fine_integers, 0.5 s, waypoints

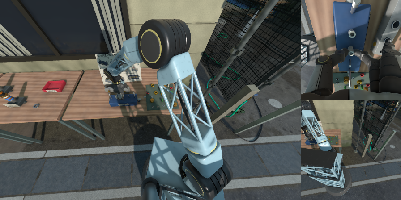R 480 587 921, 6 2 -100, 96 28 6, 12, tips 0 -18 176, 30 103 173, 0 17 178, -30 103 173. Base. Camera 10 220 1626, 56 13 -82, 23 -97 0
48020,58669,92124,18578,24920,781,1190,0,-1822,17580,3034,10343,17314,0,1698,17812,-3034,10330,17322,0,0,0

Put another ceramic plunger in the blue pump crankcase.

48051,58710,92301,18583,24917,785,1396,0,-1919,17578,3034,10443,17314,0,1813,17817,-3034,10430,17322,1,0,0
